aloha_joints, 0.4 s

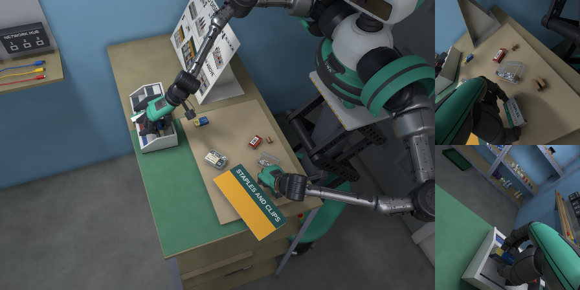R joints 106 15 -124 66 75 -49 65, 667 -88 944, 0 -9 -100, 100 -3 1, 21, tips 15 29 125, 23 64 126, 6 65 126, -10 41 64, -22 39 58. L joints 34 73 -45 114 103 -63 -62, 372 222 888, 0 -1 -100, -4 100 -1, 30, tips 15 -15 124, 15 -77 125, 7 -43 69, -10 -41 62, -21 -40 56. Torso joints 292. Base. Camera 756 674 1926, -21 -53 -82, -94 34 3
[0.589, 1.269, -0.786, 1.985, 1.799, -1.091, -1.081, 0.32, 0.015, -0.015, 0.124, 0.015, -0.077, 0.125, 0.007, -0.043, 0.069, -0.010, -0.041, 0.062, -0.021, -0.040, 0.056, 1.845, 0.260, -2.161, 1.156, 1.303, -0.858, 1.131, 0.22, 0.015, 0.029, 0.125, 0.023, 0.064, 0.126, 0.006, 0.065, 0.126, -0.010, 0.041, 0.064, -0.022, 0.039, 0.058, 0.292, 0.000, 0.000, 0.000]

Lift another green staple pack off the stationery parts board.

[0.588, 1.270, -0.786, 1.986, 1.800, -1.090, -1.082, 0.16, 0.016, -0.028, 0.122, 0.017, -0.063, 0.123, 0.007, -0.043, 0.064, -0.010, -0.041, 0.057, -0.021, -0.041, 0.052, 1.867, 0.270, -2.144, 1.168, 1.317, -0.881, 1.113, 0.39, 0.015, 0.019, 0.125, 0.024, 0.074, 0.126, 0.006, 0.075, 0.125, -0.010, 0.040, 0.065, -0.021, 0.039, 0.059, 0.292, 0.000, 0.000, 0.000]
